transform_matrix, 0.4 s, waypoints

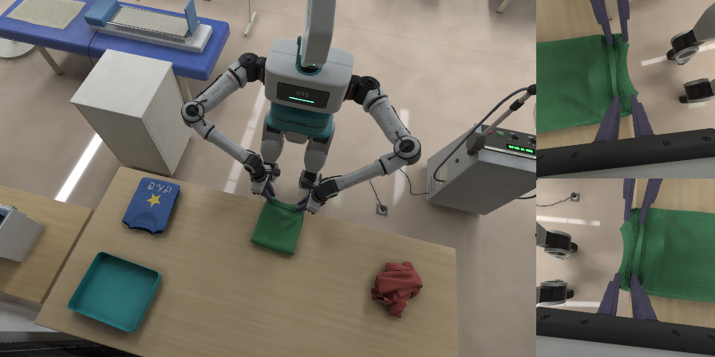R 440 -41 812, 7 34 -94, 99 -10 4, 20. L 453 94 811, 0 -34 -94, -99 9 -4, 20. Base. Camera 997 51 2100, -45 -9 -89, -24 97 2
right matrix: 0.077 0.995 0.069 0.440 0.936 -0.096 0.339 -0.041 0.344 0.039 -0.938 0.812; gripper: 0.020
left matrix: -0.100 -0.995 0.004 0.453 -0.934 0.093 -0.345 0.094 0.343 -0.038 -0.939 0.811; gripper: 0.020
base: 0.000 0.000 0.000

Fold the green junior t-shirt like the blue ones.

right matrix: 0.071 0.994 0.086 0.429 0.933 -0.097 0.346 -0.040 0.352 0.056 -0.934 0.841; gripper: 0.023
left matrix: -0.107 -0.994 0.018 0.443 -0.930 0.094 -0.355 0.096 0.352 -0.055 -0.935 0.841
